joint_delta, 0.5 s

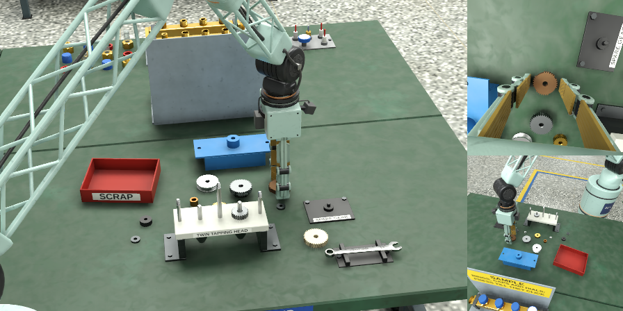R joints 83 54 88 0 38 45, 143 -872 25, 0 0 -100, -80 60 0, 70. Torso joints 156. Base. Camera -879 233 1137, 60 -56 -57, -69 -72 -3

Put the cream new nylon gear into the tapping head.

R509472513500516491500 B500500500
